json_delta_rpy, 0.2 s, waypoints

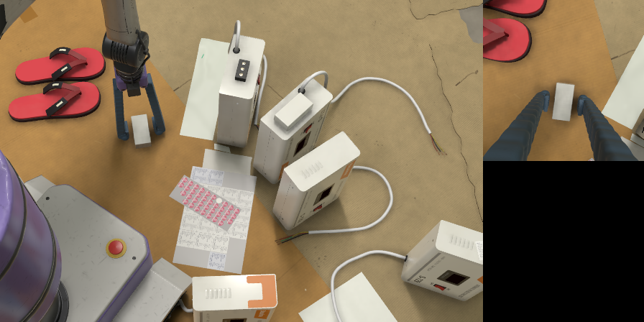R 580 141 38, -1 0 -100, 71 -70 0, 72. Camera -23 -502 1718, 37 19 -91, 55 -83 5

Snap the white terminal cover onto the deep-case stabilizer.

{"arm": {"position": {"x": -0.3, "y": -0.1, "z": -0.7}, "rotation": {"roll": 0.1, "pitch": -0.3, "yaw": 0.0}, "grip": 0.17}}
